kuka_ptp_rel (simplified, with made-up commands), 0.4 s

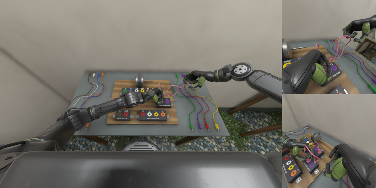R joints 65 77 -76 102 123 -45 -6, 433 -260 151, -25 54 -80, 91 41 -1, 11, tips 17 28 106, 18 65 107, 6 43 74, -10 40 66, -21 39 59. L joints 38 21 -70 108 25 -42 82, 392 -138 71, -17 -74 -65, -97 25 -3, 0, tips 18 -39 105, 20 -51 106, 7 -44 71, -10 -41 63, -22 -40 57. Torso joints 426. Base. Head 0 56. Camera 89 -1 583, 56 0 -83, 0 -100 0

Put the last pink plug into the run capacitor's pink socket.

R: PTP_REL {A1 0.03, A2 0.13, A3 -0.02, A4 0.29, A5 -0.13, A6 0.12, A7 0.17}
R: GRIP(11.4)
L: PTP_REL {A1 0.85, A2 0.30, A3 1.05, A4 2.12, A5 0.62, A6 -0.85, A7 0.03}
